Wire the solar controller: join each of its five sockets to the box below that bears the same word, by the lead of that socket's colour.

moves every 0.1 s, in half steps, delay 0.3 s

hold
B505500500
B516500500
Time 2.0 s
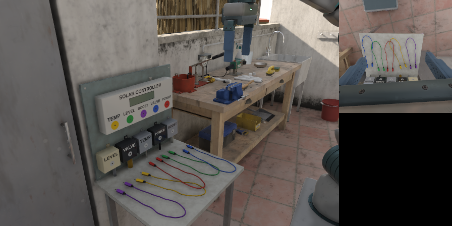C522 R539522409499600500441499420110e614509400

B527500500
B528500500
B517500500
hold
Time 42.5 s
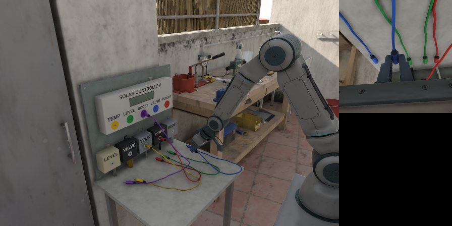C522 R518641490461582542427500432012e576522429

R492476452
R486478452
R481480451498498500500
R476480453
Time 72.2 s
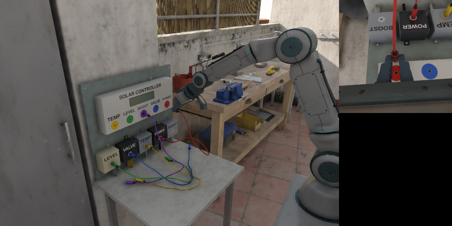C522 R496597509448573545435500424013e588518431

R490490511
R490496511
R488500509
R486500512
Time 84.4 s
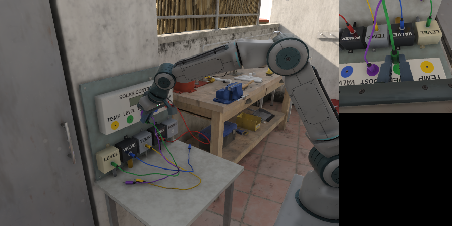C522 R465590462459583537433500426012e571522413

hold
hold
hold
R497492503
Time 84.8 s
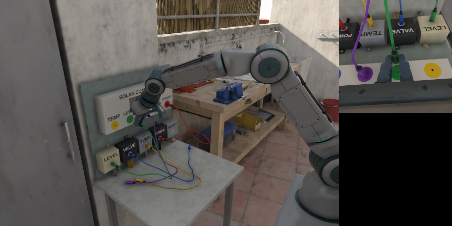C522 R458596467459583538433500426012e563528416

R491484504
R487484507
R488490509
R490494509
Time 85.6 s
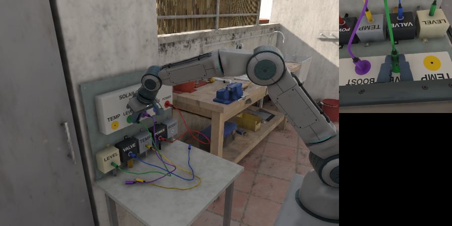C522 R455593469459583538433500426012e561529418

R480498519
R479498522
R473498525
R475498523
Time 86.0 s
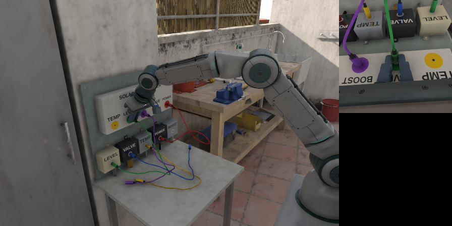C522 R453593471460584537433500426012e558532420

R480498519
hold
hold
R485498514
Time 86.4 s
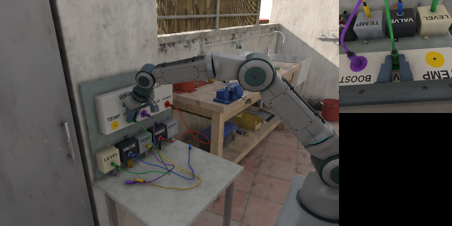C522 R452593472462585536433501426013e556535421

R492498510
R499498504
R503498497
R505496497
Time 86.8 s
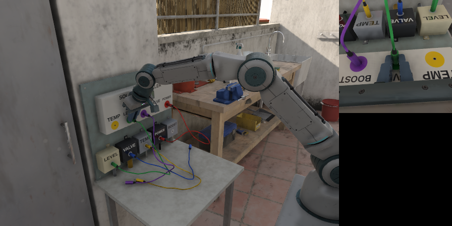C522 R452593472462585536433501426012e556534421

hold
R506496499500500500500
R504496499
hold
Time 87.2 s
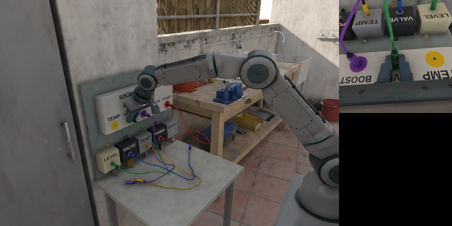C522 R452593472459583537433500426012e558532420

R505496497
R503496497500500500516
R502496500
hold
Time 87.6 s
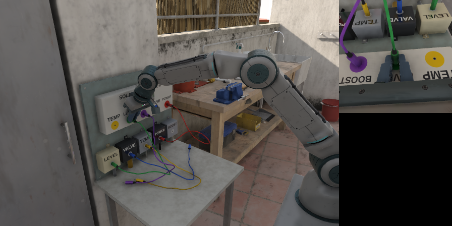C522 R452593472459583537433500426012e558532420

R500500502
hold
hold
hold
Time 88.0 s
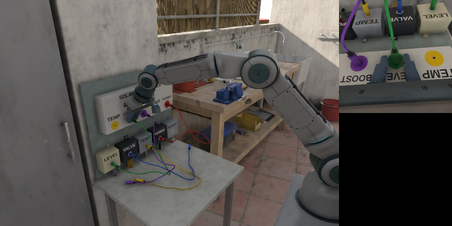C522 R452592472458583537433500426028e558532420

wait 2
R509484494
R519470487
R533460485
R543460489
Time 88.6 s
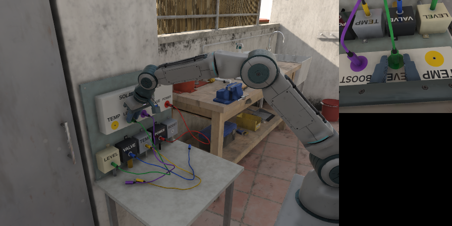C522 R452592472459583537433500426028e558532420

R550468496500502498500
R554476501500504500500
R555484505500508500500
R555488507500510500500
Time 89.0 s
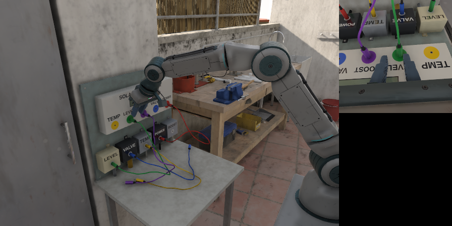C522 R458585469458583537433500426028e565527418

R555492507500512500500
R558496508500514500500
R558500510500518500500
R559506512500518500500
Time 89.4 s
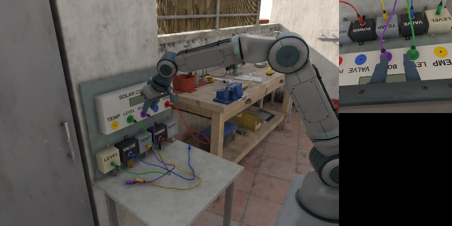C522 R471581470461583540429500430028e574520415

R555510513500518498500
R553512513501520498500
R551516516502522500500
R551522516500522500500
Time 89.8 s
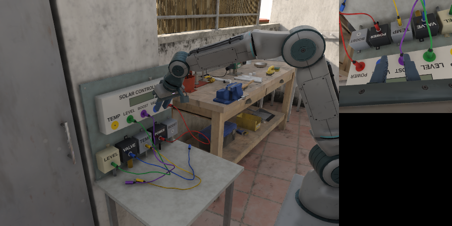C522 R482581472465583544422499438028e582516413

R552526520500522500500
R551528522500522500500
R546530519500522500500
R544530520500522500500
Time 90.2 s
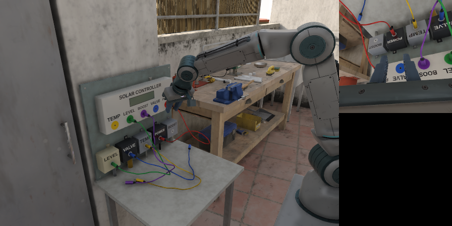C522 R493585475472583549413500451028e587514411

R540534521502522500500e492500492
R539538523502522500500
R535542524500522500500
R535544526500522500500
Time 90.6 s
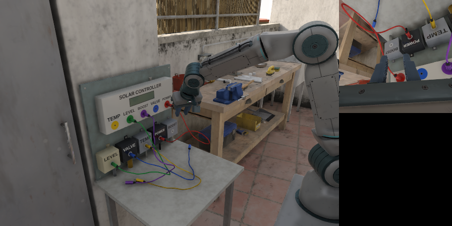C522 R504592481481583553406500467028e588514410

R531544525502520500500
R526542522502518500500
R523544525500518500500
R521548528500520500500
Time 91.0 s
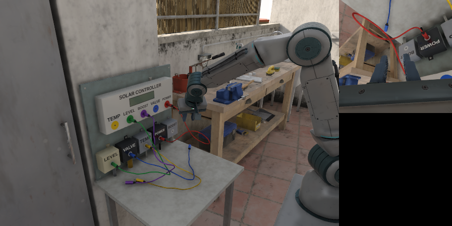C522 R511600485489582555402500481028e585515410

R518550529500518500500
R514550530500516500500
R511548528500514500500
R507548527500514500500
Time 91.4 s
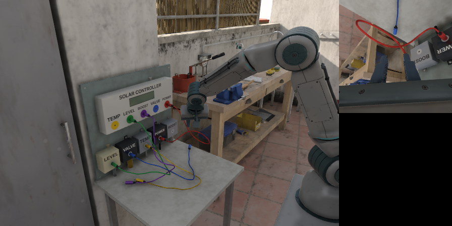C522 R517611491498582557400500497028e578518411

R503550528500512500500
R500554531500510500500
R495552530500508500500
R493550529502506500500
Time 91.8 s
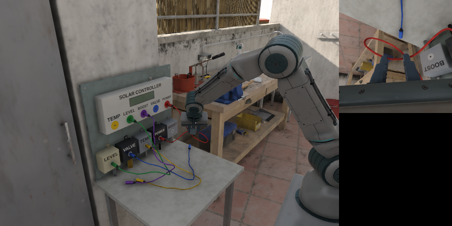C522 R518620497504582557400500506028e569523413

R487556532500504500500
R483562537500504500500
R484554533
R487538522
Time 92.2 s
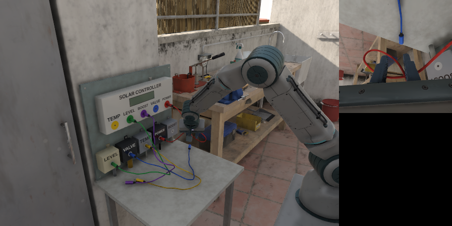C522 R517633504508582557401500513028e560530417

R495516512
R497506505
hold
hold
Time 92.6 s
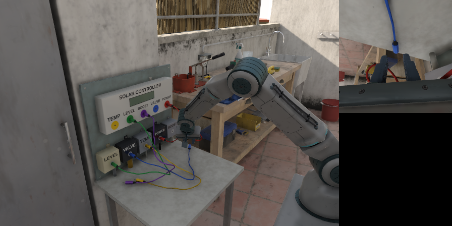C522 R514643510509582557401501515028e551539423

hold
hold
hold
hold
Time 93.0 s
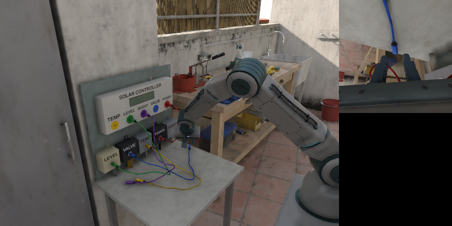C522 R514643510509582557401500514028e551540423

hold
R502510508
R504522516
R503532520
R505534521
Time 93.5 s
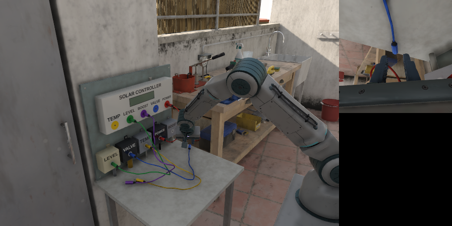C522 R514643510509582557401500514028e551540423

R505530519
R504526517
R501516510
R501506504
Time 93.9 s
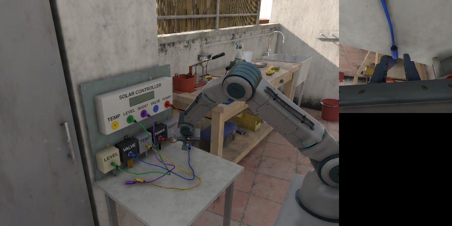C522 R515648513509582557401500514028e548544426

hold
R500498500500500500472
R500500500
hold
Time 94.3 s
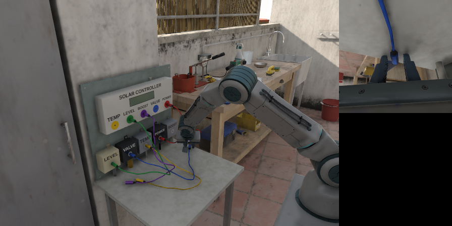C522 R515653516509582557401500514028e547546428

hold
hold
hold
R506486490500498500500
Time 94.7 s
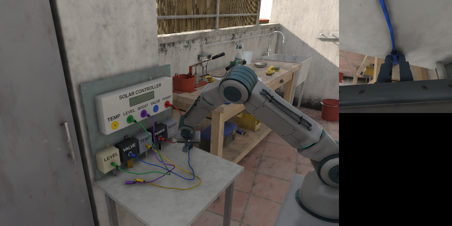C522 R515653516508582557401500514012e547546428

R511472479500496500500
R512462472500492500500
R509460469500486500500
R504460468500482500500
R501460465498480500500
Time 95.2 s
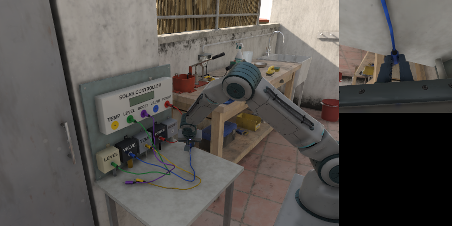C522 R517649513507582557401500512012e549543426

R497462464498478500500
R497462466500476500500
R493460465500476500500
R491458463498474500500
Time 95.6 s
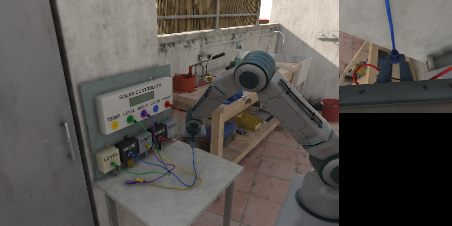C522 R517640506499582557400500498012e556534421

R489458464498472499500
R485456465500472500500
R481456466500472500500
R480456468500472500500
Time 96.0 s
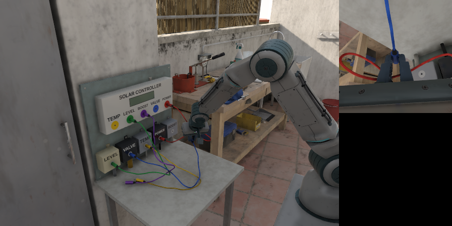C522 R516632499488582556402500480012e565526417

R479458472498472499500
R473458474498470500500
R470456479498470500500
R468456481500472500500
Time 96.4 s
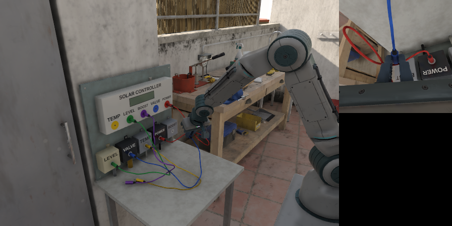C522 R512622491477582552408500460012e576519416

R466458486500476500500
R461460491500476500500
R461462500498478500500
R460464506498482500500
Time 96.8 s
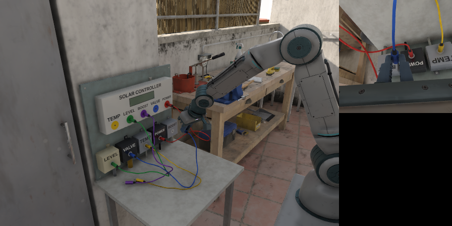C522 R506613487467583546419500441012e585516418

R459468510500484500500
R456470515500488500500
R453470524500492500500
R450470531500494500500
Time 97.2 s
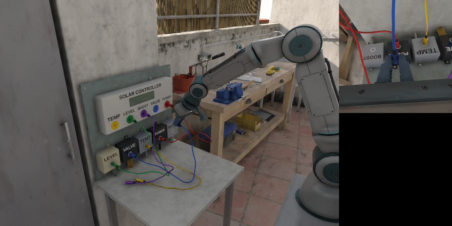C522 R497605487461583540428500430012e587515422

R456478530
R468484527
R481490515
hold
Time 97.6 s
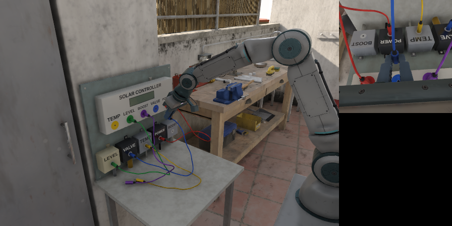C522 R487599492459583537433500426012e583518427

hold
hold
hold
hold
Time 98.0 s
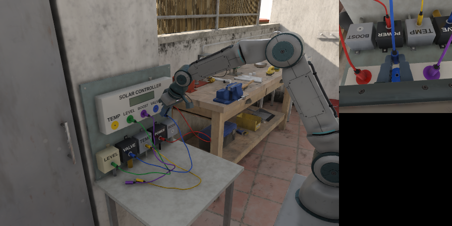C522 R484597495459583538433500426012e580521430

hold
hold
R497490505
R492480508
R488478511
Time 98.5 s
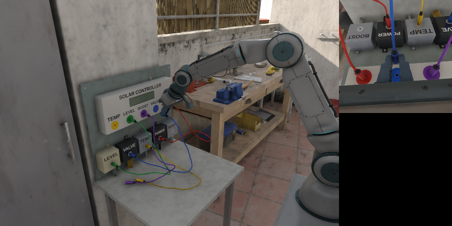C522 R484597495459583538433500426012e580520430

R488480511
R488488511
R488494511
R486498512
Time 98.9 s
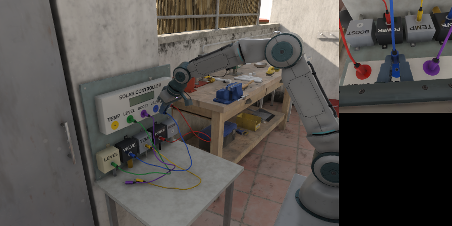C522 R483594496459583538433500426012e579521431

R486500512
R485500514
R484500517
R480500519
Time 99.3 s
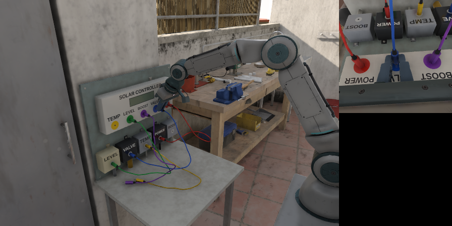C522 R479592499459583538433500426012e577523432

R475500523
R477500522
hold
hold
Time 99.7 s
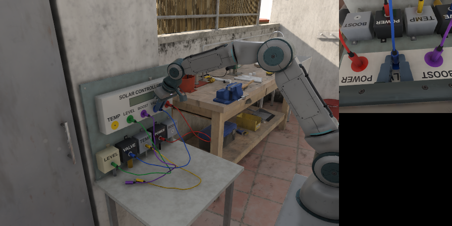C522 R478592500460584536433500426013e575525435

R486498512
R493498506
R498498500
R503498497
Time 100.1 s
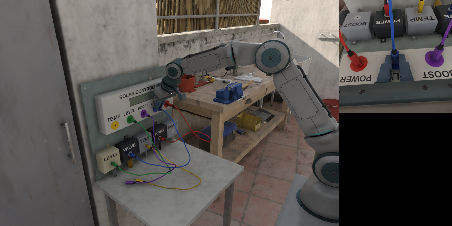C522 R477592501461585536433500426012e574526435

R505498497
hold
hold
R502498500500500498516
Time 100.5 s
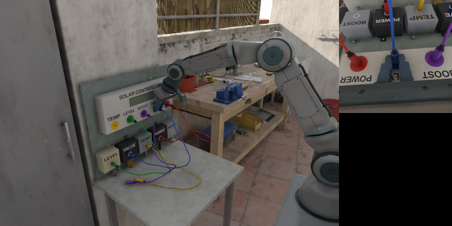C522 R477593501458583537433500426012e575524434

hold
R500498502
hold
hold
